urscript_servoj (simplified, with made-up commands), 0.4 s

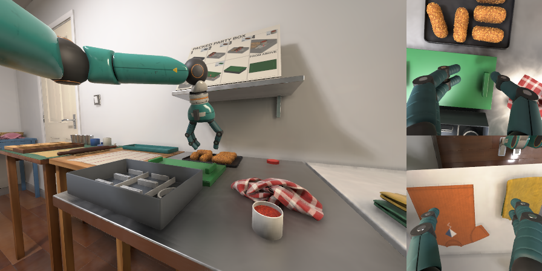R joints -57 104 106 96 -72 109 107, 379 -493 236, 0 0 -100, 0 100 0, 126, tips 0 -75 146, 12 74 147, -12 74 147. L joints 107 70 -69 98 -101 81 -34, 616 223 95, 34 1 -94, 3 -100 0, 55, tips 0 39 145, 12 -33 146, -12 -33 146. Torso joints 372. Base. Head 24 4. Camera 177 37 161, 91 40 -7, 40 -92 0
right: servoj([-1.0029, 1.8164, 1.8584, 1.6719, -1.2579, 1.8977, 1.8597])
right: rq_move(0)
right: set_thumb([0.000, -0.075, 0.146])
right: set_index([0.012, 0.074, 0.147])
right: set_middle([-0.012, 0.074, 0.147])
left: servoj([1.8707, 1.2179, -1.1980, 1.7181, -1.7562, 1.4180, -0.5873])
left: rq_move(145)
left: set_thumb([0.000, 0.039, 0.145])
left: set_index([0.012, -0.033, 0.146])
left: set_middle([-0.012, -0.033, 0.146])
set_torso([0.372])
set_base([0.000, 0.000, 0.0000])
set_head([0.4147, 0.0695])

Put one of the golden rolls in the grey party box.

left: servoj([1.8226, 1.1451, -1.2041, 1.3944, -1.8130, 1.2773, -0.8274])
left: rq_move(150)
left: set_thumb([0.000, 0.036, 0.146])
left: set_index([0.012, -0.034, 0.147])
left: set_middle([-0.012, -0.034, 0.147])
